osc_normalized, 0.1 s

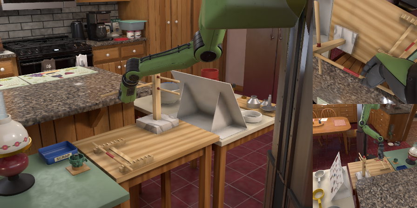R 432 -624 225, 56 -82 -14, -12 9 -99, 5, tips 15 37 124, 24 57 126, 7 57 125, -10 38 58. Base. Camera 166 660 602, 9 -94 -32, -100 -8 -3

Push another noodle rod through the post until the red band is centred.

[-0.040, -0.045, 0.004, -0.012, -0.019, 0.000, 1.00, 0.000, 0.000, 0.000, 0.000, 0.000, 0.000, 0.000, 0.000, 0.000, 0.000, 0.000, 0.000, 0.000, 0.000, 0.000]
